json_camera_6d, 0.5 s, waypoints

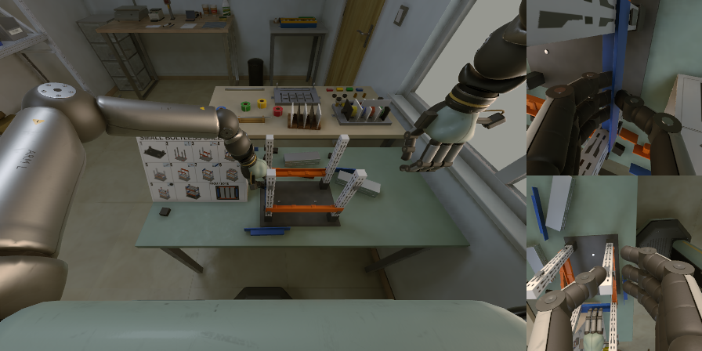R 366 -37 441, 1 62 78, 2 78 -62, 16, tips 0 -18 144, 23 16 146, 0 16 146, -23 16 147. L 5 38 698, 35 58 74, -94 20 28, 0, tips 0 8 145, 23 -7 146, 0 -6 146, -23 -6 146. Base. Head 0 52. Camera 1443, 0 -62 -79
{"right": {"position": [0.366, -0.037, 0.441], "rotation": [1.000, -0.022, 0.009, 0.023, 0.782, -0.623], "gripper": 0.016, "thumb": [0.000, -0.018, 0.144], "index": [0.023, 0.016, 0.146], "middle": [0.000, 0.016, 0.146], "ring": [-0.023, 0.016, 0.147]}, "left": {"position": [0.005, 0.038, 0.698], "rotation": [-0.012, 0.791, -0.611, -0.938, 0.203, 0.282], "gripper": 0.000, "thumb": [0.000, 0.008, 0.145], "index": [0.023, -0.007, 0.146], "middle": [0.000, -0.006, 0.146], "ring": [-0.023, -0.006, 0.146]}, "base": [0.000, 0.000, 0.000], "head": [-0.001, 0.901]}

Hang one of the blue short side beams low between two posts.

{"right": {"position": [0.367, -0.038, 0.443], "rotation": [1.000, -0.021, 0.010, 0.023, 0.778, -0.628], "gripper": 0.017, "thumb": [0.000, -0.017, 0.144], "index": [0.023, 0.016, 0.146], "middle": [0.000, 0.017, 0.146], "ring": [-0.023, 0.017, 0.146]}, "left": {"position": [0.002, 0.052, 0.715], "rotation": [-0.010, 0.791, -0.612, -0.938, 0.205, 0.280], "gripper": 0.000, "thumb": [0.000, -0.024, 0.123], "index": [0.023, 0.012, 0.136], "middle": [0.000, 0.012, 0.138], "ring": [-0.023, 0.017, 0.132]}, "base": [0.001, 0.000, 0.000], "head": [-0.002, 0.901]}
